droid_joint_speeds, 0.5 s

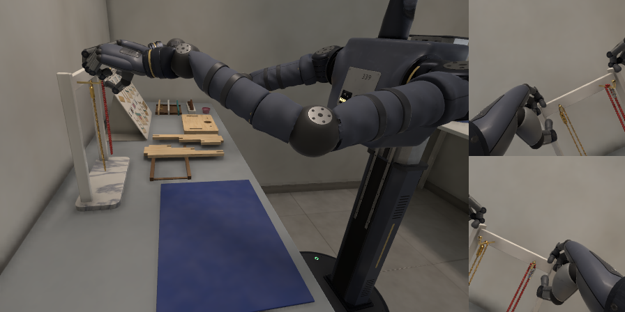R joints 61 38 -37 78 41 -35 28, 786 -264 1125, 66 27 -70, 73 -2 68, 15, tips 17 26 106, 17 68 107, 6 43 74, -10 40 66, -21 39 60. L joints 74 3 -59 63 6 -44 65, 791 -71 1125, 64 -32 -70, -73 3 -68, 15, tips 17 -26 106, 17 -68 107, 6 -44 74, -10 -40 66, -21 -40 59. Torso joints 680. Base. Camera 669 623 1249, -29 -86 -42, -96 28 8

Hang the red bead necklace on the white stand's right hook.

[-0.36, 0.49, 0.25, 0.75, 0.04, -0.20, 0.30, 0.84, 0.000, 0.000, 0.000, 0.000, 0.000, 0.000, 0.000, 0.000, 0.000, 0.000, 0.000, 0.000, 0.000, 0.000, 0.000, -0.16, 0.40, 0.02, 0.99, 0.03, -0.57, 0.07, 0.84, 0.000, 0.000, 0.000, 0.000, 0.000, 0.000, 0.000, 0.000, 0.000, 0.000, 0.000, 0.000, 0.000, 0.002, 0.002, -0.001, 0.000, 0.000, 0.000]
